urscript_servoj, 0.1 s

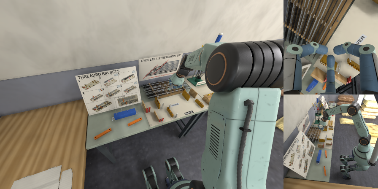R joints 25 18 91 18 45 144, 538 -211 135, 30 0 -95, -95 -1 -30, 14, tips 0 -15 133, 13 8 132, -13 7 132. Torso joints 95. Base. Head -18 45. Camera 75 185 618, 67 -22 -71, -31 -95 0
servoj([0.4444, 0.3192, 1.5820, 0.3167, 0.7838, 2.5119])
rq_move(229)
set_thumb([0.000, -0.015, 0.133])
set_index([0.013, 0.008, 0.132])
set_middle([-0.013, 0.007, 0.132])
set_torso([0.095])
set_base([0.000, 0.000, 0.0000])
set_head([-0.3142, 0.7851])

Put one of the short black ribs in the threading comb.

servoj([0.4537, 0.2877, 1.5909, 0.3233, 0.8010, 2.5045])
set_index([0.013, 0.007, 0.132])
set_torso([0.072])
set_head([-0.3128, 0.7851])
